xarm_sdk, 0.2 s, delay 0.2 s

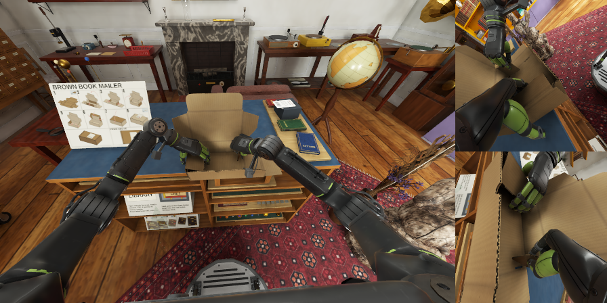R 561 -90 887, 44 -11 -89, 55 82 17, 0, tips 11 42 121, 17 52 126, 6 45 63, -10 43 56, -22 42 51. L 536 108 867, 8 -3 -100, 4 100 -2, 90, tips 15 4 124, 22 -103 123, 4 -98 125, -13 -99 121, -28 -99 105. Base. Head -4 47. Camera 102 -6 1393, 68 -5 -73, -7 -100 0
right.set_servo_cartesian([561.0, -89.9, 886.8, 169.1, 24.8, 141.6])
right.set_gripper_position(0)
right.move_thumb(11.1, 42.3, 121.4)
right.move_index(16.7, 52.0, 125.5)
right.move_middle(6.1, 44.5, 62.5)
right.move_ring(-10.3, 42.8, 55.7)
right.move_little(-21.9, 41.9, 51.1)
left.set_servo_cartesian([535.7, 108.3, 866.9, -178.6, 4.4, 177.8])
left.set_gripper_position(797)
left.move_thumb(14.6, 4.3, 124.2)
left.move_index(21.6, -103.2, 123.3)
left.move_middle(4.3, -98.2, 125.1)
left.move_ring(-12.7, -99.0, 121.4)
left.move_little(-27.9, -98.9, 105.2)
base.move(0.0, 0.0, 0.0)
head.move(-3.9, 46.9)

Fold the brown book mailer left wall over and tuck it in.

right.set_servo_cartesian([560.9, -90.0, 883.4, 169.7, 24.5, 141.9])
right.move_thumb(21.2, 75.4, 101.4)
right.move_index(25.7, 13.0, 99.5)
right.move_middle(6.0, 44.5, 62.4)
right.move_ring(-10.5, 42.7, 55.7)
right.move_little(-21.2, 41.0, 51.8)
left.set_servo_cartesian([535.5, 108.8, 871.1, -178.6, 4.3, 177.8])
left.set_gripper_position(778)
left.move_thumb(14.4, 3.7, 124.6)
left.move_index(20.6, -99.2, 124.3)
left.move_middle(3.9, -98.7, 124.6)
left.move_ring(-12.7, -99.2, 121.5)
left.move_little(-27.8, -98.8, 105.5)
